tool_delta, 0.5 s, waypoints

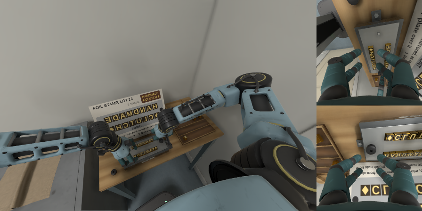R 17 526 300, -9 96 28, -95 0 -32, 34, tips 18 -25 131, 19 25 131, -19 25 131, -19 -25 131. L -124 520 190, 29 95 7, -22 -1 98, 34, tips 19 25 131, 19 -25 131, -19 -25 131, -19 25 131. Base. Head -28 45. Camera 1459, 0 71 71, 100 0 0

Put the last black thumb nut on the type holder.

R503505506499500500501t500500500i500500500m500500500r500500500 L594468508495500481499i500500500m500501500r500500500 B500500500
